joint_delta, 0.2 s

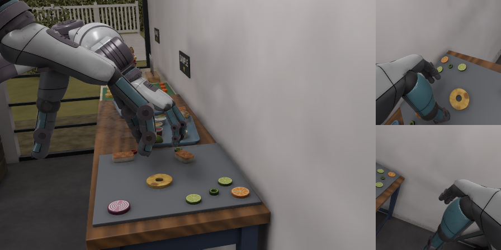R joints 115 73 -46 128 81 -98 50, 582 -329 312, 1 0 -100, 100 0 1, 119, tips 21 -14 152, 30 130 154, 6 130 155. L joints 141 55 -103 126 69 -65 59, 667 133 137, 0 0 -100, -95 31 0, 84, tips 21 -6 154, 34 -110 155, 9 -110 154. Torso joints 368. Camera 679 -805 496, 7 94 -33, 100 -9 -3

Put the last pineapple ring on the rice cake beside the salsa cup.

R501499500499500499500500t500500500i500500500 L478494494492506555423501t500500500i500500500m500500500
